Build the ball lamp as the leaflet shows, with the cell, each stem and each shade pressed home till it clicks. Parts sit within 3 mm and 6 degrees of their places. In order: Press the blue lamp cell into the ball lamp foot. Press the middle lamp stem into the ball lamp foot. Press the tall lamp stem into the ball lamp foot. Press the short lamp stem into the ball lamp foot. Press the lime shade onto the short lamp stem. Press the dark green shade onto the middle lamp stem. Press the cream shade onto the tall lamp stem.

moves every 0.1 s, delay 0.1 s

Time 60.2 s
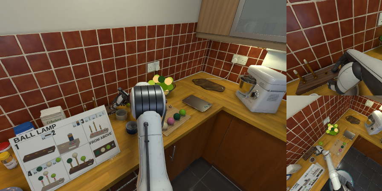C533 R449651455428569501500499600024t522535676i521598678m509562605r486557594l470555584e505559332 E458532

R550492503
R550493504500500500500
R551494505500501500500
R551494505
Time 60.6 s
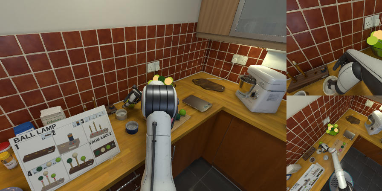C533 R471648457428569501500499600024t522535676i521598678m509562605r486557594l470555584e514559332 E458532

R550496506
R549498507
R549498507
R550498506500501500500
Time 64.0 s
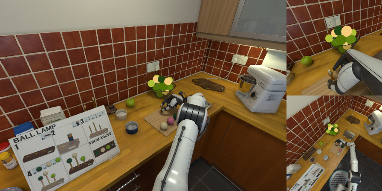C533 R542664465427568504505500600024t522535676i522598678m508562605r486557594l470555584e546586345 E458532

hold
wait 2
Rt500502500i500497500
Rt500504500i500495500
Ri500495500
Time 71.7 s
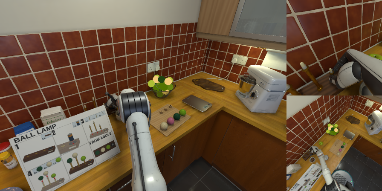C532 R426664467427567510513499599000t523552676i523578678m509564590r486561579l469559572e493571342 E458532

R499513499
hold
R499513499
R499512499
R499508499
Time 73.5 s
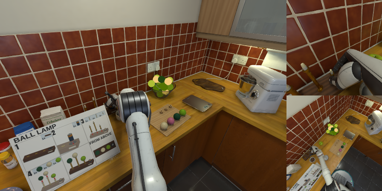C533 R426663467427567511514499599002t520549677i523580678m509565589r486561579l469559572e493570341 E458532

R506496497t501492499i499510499m500498506r500498505l501498505
R513491497t501487500i499515500m500499505l500498505
R521486496t500484500i498518500m500498510r500497509l501498508
R528485496t500483500i499518500m499500506r500498507l501498506
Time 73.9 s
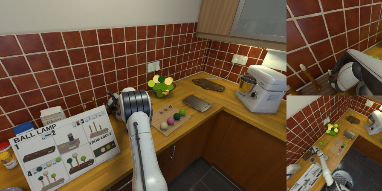C533 R430660466427568511514499599018t522539676i522593678m509563594r486559584l469557576e494568340 E458532

R537486495499501500500t500486500i500514500m499501506r500500505l500500504
R546489495i500509500m500500503r500500503l500500502
R551492495500501501500m500499506r500500503l500500503
R552496495t500499500l501500502
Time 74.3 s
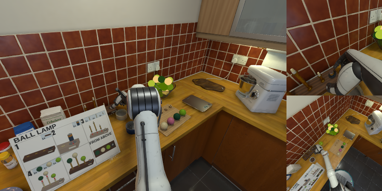C533 R447655465427567512516499599042t521523677i522610678m509563602r486558591l469556582e501563336 E458532

R552496495500501501500r500500502l501499502
R553497495499501501500
R552496496499501501500
R553497496500501501500
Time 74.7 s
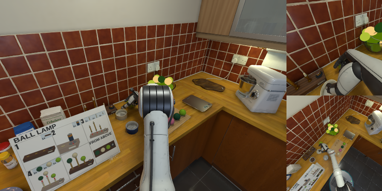C533 R470653463426566514518500598042t522522677i521610678m509562606r486557594l470555585e510560334 E458532

R553496496
R551496496500500501500
R552496496500501501500
R553497495
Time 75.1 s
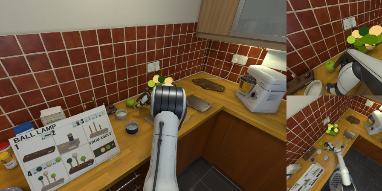C533 R493652462426565515520500598042t522522677i521610678m509562606r486557594l470555585e520560333 E458532

R553496495500501501500
R551495496500501501500
R551496496500501501500
R551497496
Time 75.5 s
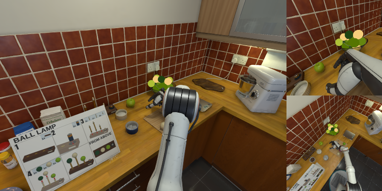C533 R517651460425564517521500598042t522522677i521610678m509562606r486557594l470555585e529561332 E458532

R551497496500502500500
R552496496500502500500
R552496495500502501500
R552495495
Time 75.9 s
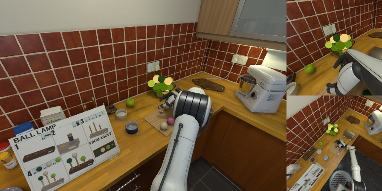C533 R540650458425564518524500597042t522522677i521610678m509562606r486557594l470555585e539565332 E458532

R551495495500501500500
R551495495500502500500
R551495495500503501500
R551495495501502501500
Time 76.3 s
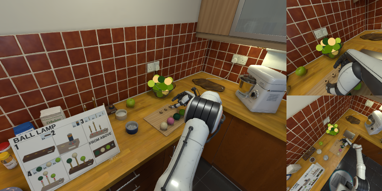C533 R563648456425563520526501597042t521522677i521610678m509562606r486557594l470555585e549572332 E458532

R552497495501502501500
R549500495500503501500
R538511497
R523520499501502500500
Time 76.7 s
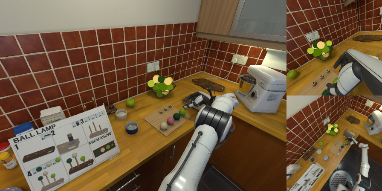C533 R585647455425562523529501596042t521522677i521610678m509562606r486557594l470555585e559582333 E458532

R510517500
R502505500
hold
hold
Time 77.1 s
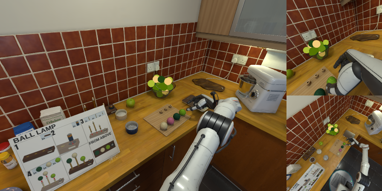C533 R589653455425561524530500595042t521522677i521610678m509562606r486557594l470555585e563588334 E458532

hold
hold
hold
R498500500
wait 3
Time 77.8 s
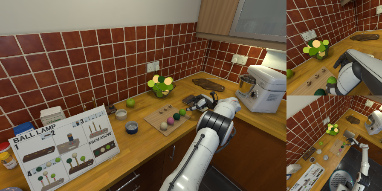C533 R589653455425561524531500595042t521522677i521610678m509562606r486557594l470555585e563588334 E458532

R494510500
R489522502
R488526503
R490521503
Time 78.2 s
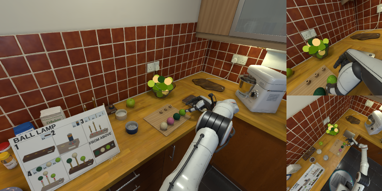C533 R587658456425562524531500595042t521522677i521610678m509562606r486557594l470555585e563589335 E458532

R491517502
R492513501
R494511501
R495509500
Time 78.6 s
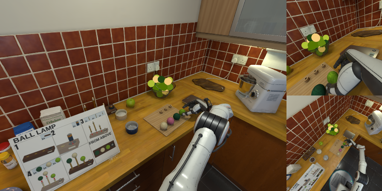C533 R583666457425561524530500595042t521522677i521610678m509562606r486557594l470555585e562591337 E458532

R497505500
hold
hold
hold
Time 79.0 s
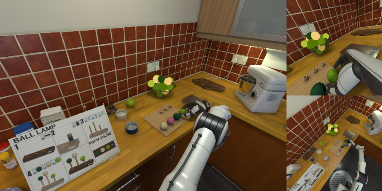C533 R582669457425561524531500595042t521522677i521610678m509562606r486557594l470555585e562592337 E458532

R499499499t500506500i500495500
hold
Rt500506500
Rt500505500i500496500
Rt500504500i500496500
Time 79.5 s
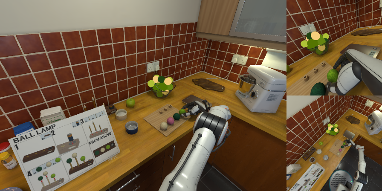C533 R582669457425561524531500595034t522528677i522606678m509562606r486557594l470555585e562592337 E458532

Rt500504500i500496500
Rt500504500i500496500
Rt500499500i500496500
Rt500506499i500494499m500500499r500500499l500500499
Rt501515497i501486497m500500495r500500496l501500496
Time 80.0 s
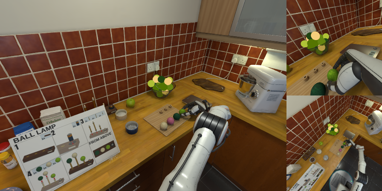C533 R582669457425561524531500595029t522531677i522602678m509562606r486557594l470555585e562592337 E458532

Rt502523495i502481496
Rm500500495r500500496l501501496
R499495500t501522495i502480495m500500496r500500496l501501496
R498488500m500500496r500500496
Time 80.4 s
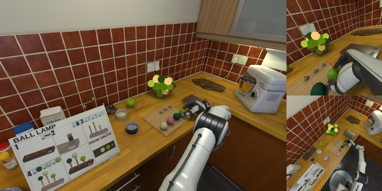C533 R582669457425561524531500595025t522534676i522600678m509562600r486557589l470556581e562592337 E458532

R494482504m500500496r500501496l500501497
R487480510500499500500m500500496r499501496l500501497
R477480517500497500500m500500496r499501496l500501497
R467482521500496500500m500500496r499501496l500501497
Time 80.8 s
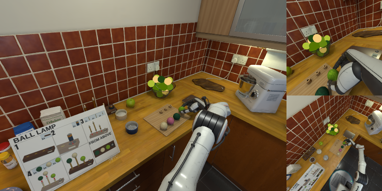C533 R579663460425561524530500595025t522534676i521599677m509562595r486558584l470557576e560589337 E458532

R457485521500496500500
R453487517500497500500m500501497r500502498l500501498
R451488513501498500500
R450489509501497500500
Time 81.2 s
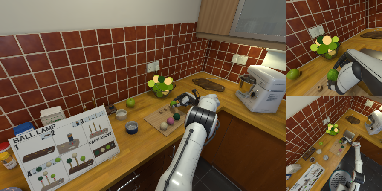C533 R562656468423561519525501597025t522534676i521599677m509562590r486559581l469558573e552587341 E458532

R448490507500497500500m500501499r499502499l500501500
R448491506500497500500
R448491505500497500500
R448492503500497500500
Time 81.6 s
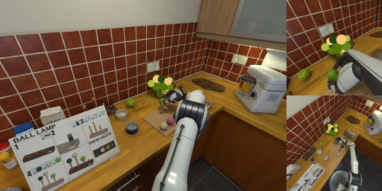C533 R540652473423561516520500598026t522534676i521599677m509564589r485561580l468560572e543580343 E458532

R448491503
R448491503501498500500
R449491503501497500500
R449490504500497500500
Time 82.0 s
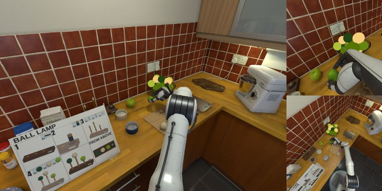C533 R517649475422561513517500599026t522534676i521599677m509564589r485561580l468560572e533574343 E458532

R449491504500497500500
R450490503
R449490503500498500500
R448489504500498500500
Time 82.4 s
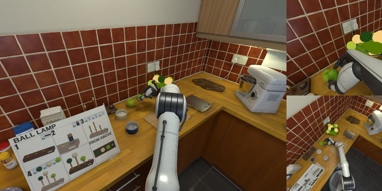C533 R494646477422561510513500599026t522534676i521599677m509564589r485561580l468560572e524572343 E458532

R450490504500498500500
R449489504501498500500
R448490503501498500500
R449490503500498500500
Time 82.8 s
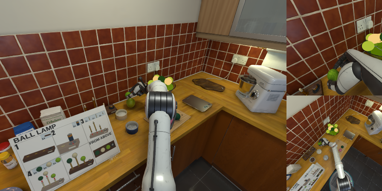C533 R471641479421561507509500600026t522534676i521599677m509564589r485561580l468560572e514572344 E458532

R449491502
R449491500501499500500
R452494495501499500500
R458499489501499500500
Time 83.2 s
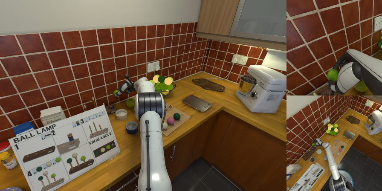C533 R448638481421562504506500600026t522534676i521599677m509564589r485561580l468560572e505573345 E458532

R471500489
R488499494
R498498497500500500500
hold
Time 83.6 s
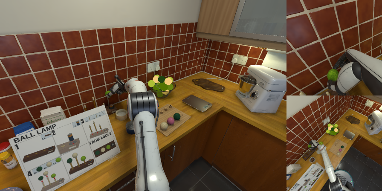C533 R435638478421562504505500600026t522534676i521599677m509564589r485561580l468560572e500572344 E458532

hold
R493500489
R485500480
R482500478
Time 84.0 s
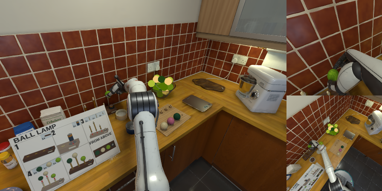C533 R434638476421562504505500600026t522534676i521599677m509564589r485561580l468560572e500571342 E458532

R485503481500500500500
R489507485
R492508489
R495509493
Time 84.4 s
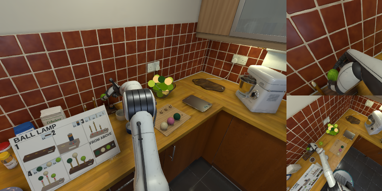C533 R428640468421562504505500600026t522534676i521599677m509564589r485561580l468560572e497566338 E458532

R498509496
R500508498
R501506498
R501505498
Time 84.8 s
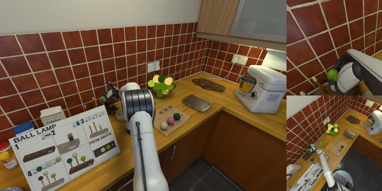C533 R426645467421562504505500600026t522534676i521599677m509564589r485561580l468560572e497566338 E458532

R500504499t500521495
R500502499
hold
hold
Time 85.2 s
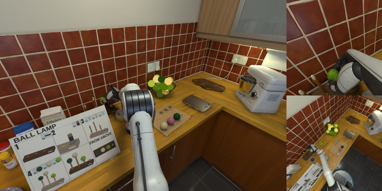C533 R426647467421562504505500600026t521534676i521599677m509564589r485561580l468560572e497567339 E458532

hold
hold
R501499498
hold
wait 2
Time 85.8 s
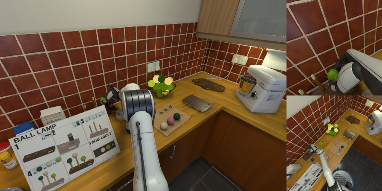C533 R426647466421562504505500600026t520534676i521599677m509564589r485561580l468560572e497567339 E458532

R501502499t502528492i504474493
R501506499t503529492i504473493
R501509499t503530492i504472492
R500509499
R500508499
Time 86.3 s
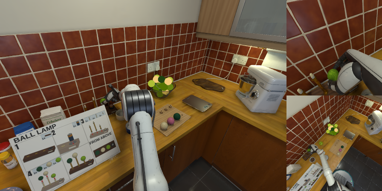C533 R426649466421562504505500600025t521535676i522599678m509564589r485561580l468560572e496568340 E458532

R501507499
R501510498500500500500
R501514498
R500517498
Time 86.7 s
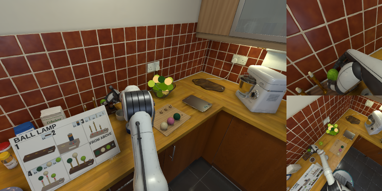C532 R426651467421561504505500600025t523535676i523599677m509564589r485561580l468560572e496569341 E458532

R500519498
hold
R500518498
hold
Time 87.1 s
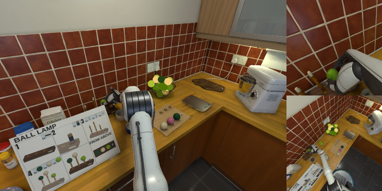C532 R426652467420560505505499600025t526534677i524598677m509564589r485561580l468560572e496570342 E458532

hold
R499511498
R499505498
R499499498
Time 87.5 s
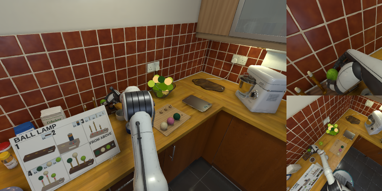C532 R426652467420560505505499600025t527534677i524598677m509564589r485561580l468560572e496570342 E458532

R500495498
R500495498
Rt502530492
R501496498
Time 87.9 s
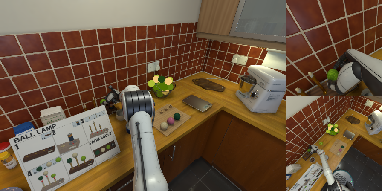C533 R426651467421561504505500600025t523534677i522598677m509564589r485561580l468560572e496568340 E458532

hold
Rt502523494i502479495
Rt501508499i501493499
Rt500499500i501500500
R501498499t501499500i501501500
Rt501499500i500501500
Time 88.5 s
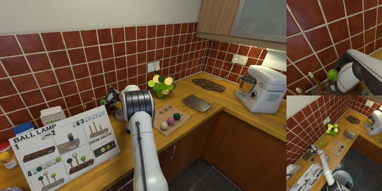C533 R426651466421561504505500600028t522533677i522600678m509564589r485561580l468560572e496568340 E458532

Rt501499500i500501500
Rt500494500i499505500m500499503r500499502l500499502
Rt499489499i499511500m500499508r500500505l500500504
Rt499491499i499509500m500497510r500497508l501498505
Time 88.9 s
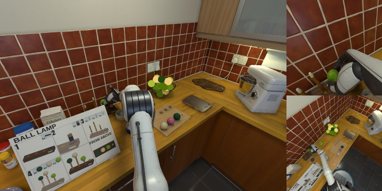C533 R426650466421561504505500600034t522528677i522605678m509563590r485560581l468559574e496568340 E458532

Rt500496500i500503500m500499510r500499504l502497508
Rm500500508r501496506l502497505
Rt500501500r501497505l501498504
Rm500500503l500500503
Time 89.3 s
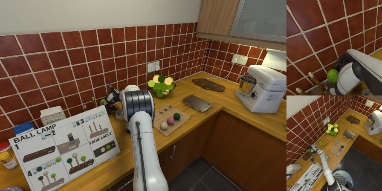C533 R426651466421561504505500600043t522522677i521610678m509562603r486557589l470556581e496568340 E458532

R501500498r500500503l500500503
R501499498m500500501
R504493498r499501502
R508485498
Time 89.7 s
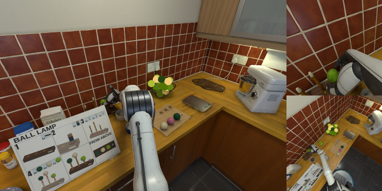C533 R427650466421561504505500600042t522522676i521610678m509562605r486556593l469556585e497568340 E458532

R514479498
R520477497
R533480495500501499500
R545488493
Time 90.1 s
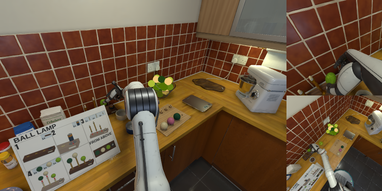C533 R434642465421561504506500600042t522522676i522610678m509562605r486557594l469556585e500564337 E458532

R551496492500501499500
R553501491499502499500
R552503490499501499500
R553504491500501498500
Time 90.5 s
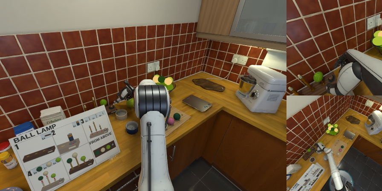C533 R456641462422563507509500600042t522522676i522610678m509562605r486557594l469556585e507559332 E458532

R554503491500501498500
R552503491499501499500
R552503491499501499500
R553502491500501499500
